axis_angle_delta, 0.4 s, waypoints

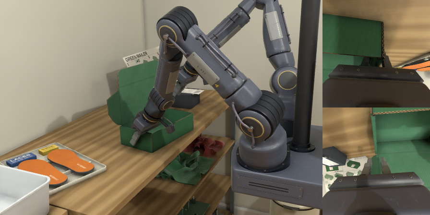R 498 -172 151, 57 -9 -82, 15 99 0, 26. L 542 95 35, 56 -9 -82, 15 99 0, 28. Base. Camera -160 1219 578, 44 -84 -30, -89 -45 -4

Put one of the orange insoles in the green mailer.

right position: 0.1 -0.7 0.0; rotation: -0.26 0.56 0.79 2.5
left position: -0.2 0.0 0.7; rotation: -0.72 -0.62 0.31 0.4
base: 0.0 0.0 0.0
